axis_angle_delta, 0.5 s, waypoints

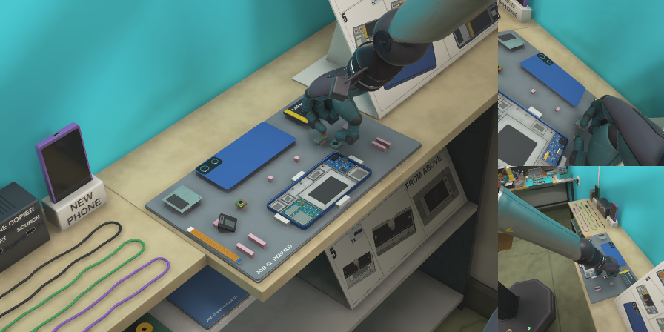R 639 -167 32, -3 0 -100, 99 14 -3, 9, tips 17 28 106, 18 62 108, 6 43 74, -10 40 66, -21 39 59. Camera -85 541 834, 61 -46 -64, -64 -76 -6

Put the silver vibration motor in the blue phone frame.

position: 2.0 -0.4 -0.9; rotation: 0.09 -0.96 0.27 2.5; gripper: 0.5; thumb: 0.0 0.4 0.0; index: 0.0 -0.2 0.0; middle: 0.0 0.0 0.0; ring: 0.0 0.0 -0.1; little: 0.0 0.0 -0.1
